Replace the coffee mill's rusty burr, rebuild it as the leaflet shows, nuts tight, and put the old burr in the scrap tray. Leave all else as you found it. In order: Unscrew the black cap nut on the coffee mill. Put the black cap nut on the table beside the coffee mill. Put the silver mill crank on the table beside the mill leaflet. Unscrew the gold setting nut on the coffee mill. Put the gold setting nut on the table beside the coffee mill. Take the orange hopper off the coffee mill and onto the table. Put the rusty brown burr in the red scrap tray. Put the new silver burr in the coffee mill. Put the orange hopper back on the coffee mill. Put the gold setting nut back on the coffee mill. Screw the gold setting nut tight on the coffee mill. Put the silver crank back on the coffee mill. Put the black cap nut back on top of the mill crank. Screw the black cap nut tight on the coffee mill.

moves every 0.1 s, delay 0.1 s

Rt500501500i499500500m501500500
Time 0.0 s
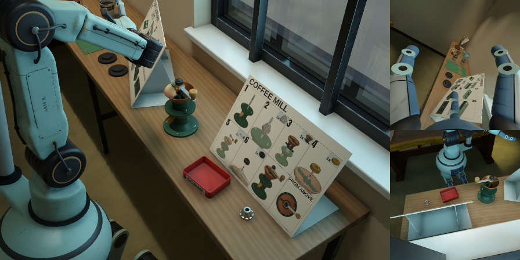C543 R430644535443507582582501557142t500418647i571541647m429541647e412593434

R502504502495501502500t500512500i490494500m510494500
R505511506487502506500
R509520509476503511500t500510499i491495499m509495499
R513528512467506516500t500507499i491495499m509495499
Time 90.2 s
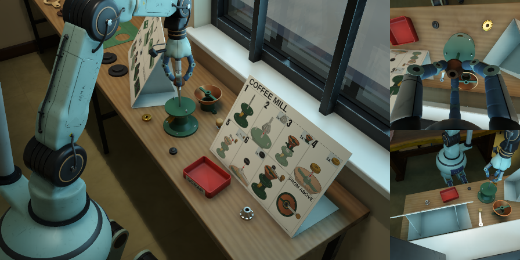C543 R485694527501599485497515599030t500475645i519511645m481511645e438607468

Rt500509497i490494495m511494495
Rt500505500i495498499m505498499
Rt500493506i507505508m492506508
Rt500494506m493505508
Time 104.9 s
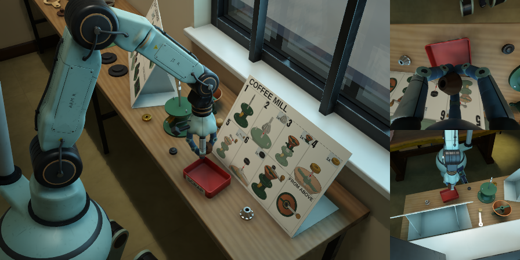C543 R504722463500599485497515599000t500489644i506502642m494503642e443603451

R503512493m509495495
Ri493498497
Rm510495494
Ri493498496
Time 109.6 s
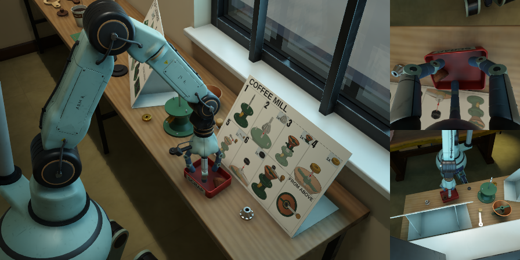C543 R505733458501599484497516599055t500469647i532519648m466519648e450606452

R532488468503509499500
R537493463504511499500
R539497461505512499500m501499500
R538501463505512499500i499500500
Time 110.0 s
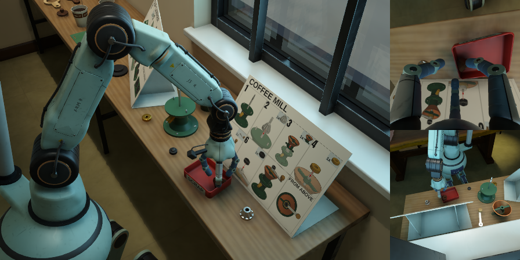C543 R518727446500599489509511599048t500469647i528516646m472517647e454607447

R536505466505513498500
R532509469505513499500
R521513478503510499500
R512515487502507499500
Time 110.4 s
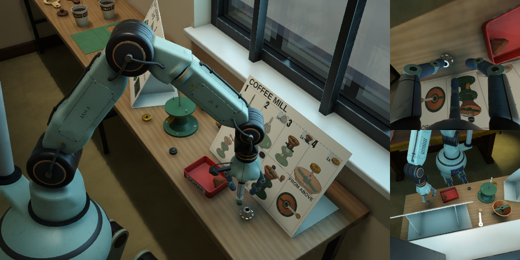C543 R534729431499600497528503596047t500469647i527516646m472516647e466613439

R505509496
hold
R499500500
hold
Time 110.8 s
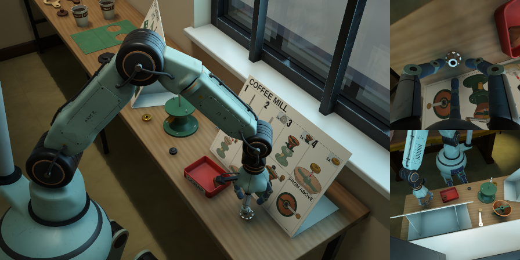C543 R537733428500600499534501594047t500469647i527516646m472516647e470617437

R500501500t500501500m502499500
R500505498i499499500m501499500
R499511496501501500500
R498516496
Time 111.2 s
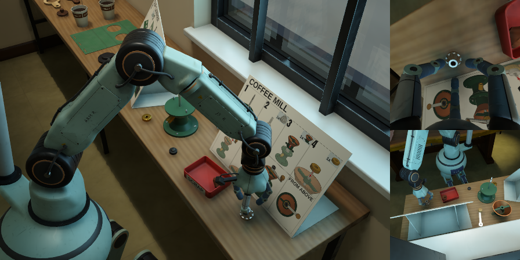C543 R537734427500600499534501594046t500469647i527516646m473515647e470617437

R499519498
R500516499
R500513500
R500508500
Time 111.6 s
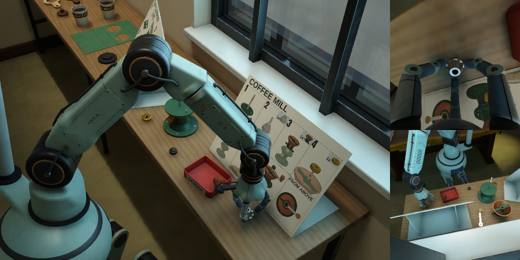C543 R536741426500600500535500594045t500470647i526515646m473515647e474620436

R499505500
hold
hold
hold
